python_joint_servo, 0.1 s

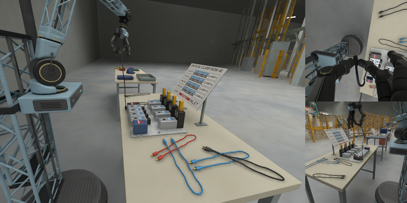R joints -31 14 16 92 3 89 47, 431 402 1318, -26 -11 -96, 97 -2 -26, 6, tips 0 -15 175, 30 95 176, 0 13 177, -30 94 176. Torso joints 554. Base. Camera 377 -852 1309, 27 91 -32, 96 -27 5
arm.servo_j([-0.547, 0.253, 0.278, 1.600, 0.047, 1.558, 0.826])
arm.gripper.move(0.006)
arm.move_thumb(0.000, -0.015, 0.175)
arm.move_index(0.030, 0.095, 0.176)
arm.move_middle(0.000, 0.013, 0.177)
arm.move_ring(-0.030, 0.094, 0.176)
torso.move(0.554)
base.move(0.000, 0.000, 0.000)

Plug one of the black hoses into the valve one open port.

arm.servo_j([-0.578, 0.233, 0.224, 1.634, 0.049, 1.606, 1.178])
arm.gripper.move(0.000)
arm.move_thumb(0.000, 0.014, 0.158)
arm.move_index(0.030, 0.094, 0.176)
arm.move_middle(0.000, -0.032, 0.147)
